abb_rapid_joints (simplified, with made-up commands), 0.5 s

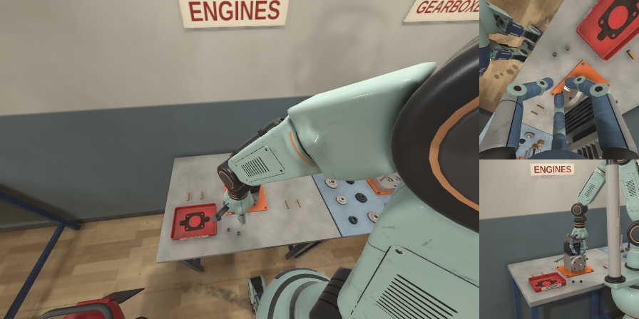R joints -32 6 135 -6 34 29, 270 172 184, 0 0 -100, 99 14 0, 23, tips 0 -19 147, 17 10 147, -17 10 147. Torso joints 296. Base. Head -8 50. Camera 47 199 744, 64 -9 -77, -14 -99 0
MoveAbsJ [-31.9,6.3,134.6,-6.3,34.0,28.7], v10, fine, tool0;
g_MoveTo 22.9;
Set_thumb [0.0,-19.3,146.5];
Set_index [16.9,9.9,146.8];
Set_middle [-16.8,9.8,146.7];
Set_torso [295.8];
Set_base [0.0,0.0,0.0];
Set_head [-8.0,49.9];

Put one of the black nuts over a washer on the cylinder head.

MoveAbsJ [-33.1,21.5,139.8,-15.0,13.8,24.4], v300, fine, tool0;
g_MoveTo 22.5;
Set_index [17.4,9.9,147.1];
Set_middle [-17.2,9.7,146.9];
Set_base [0.1,-0.1,0.0];
